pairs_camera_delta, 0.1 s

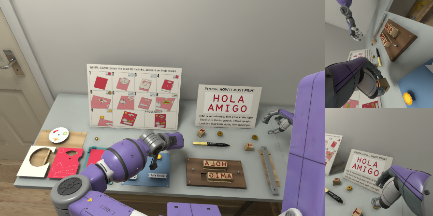R 459 79 984, -52 51 68, -9 -83 55, 36, tips 15 21 125, 24 72 125, 6 72 125, -10 41 66. L 36 155 972, -15 16 97, -98 11 -17, 21, tips 15 -28 124, 24 -65 125, 6 -64 125, -10 -41 57. Base. Camera 894, 5 -67 -74

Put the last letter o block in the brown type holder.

R: position x=+0 y=+0 z=+0 grip=+1 thumb thumb_x=+0 thumb_y=-1 thumb_z=+0 middle middle_x=+0 middle_y=+0 middle_z=+0 ring ring_x=+0 ring_y=+0 ring_z=+0 | L: position x=+22 y=+15 z=-14 rotation rx=-0.9 ry=+12.4 rz=+13.7 grip=-15 thumb thumb_x=+1 thumb_y=-14 thumb_z=-4 index index_x=-1 index_y=+7 index_z=-2 middle middle_x=+0 middle_y=+7 middle_z=-2 ring ring_x=+0 ring_y=-1 ring_z=-1
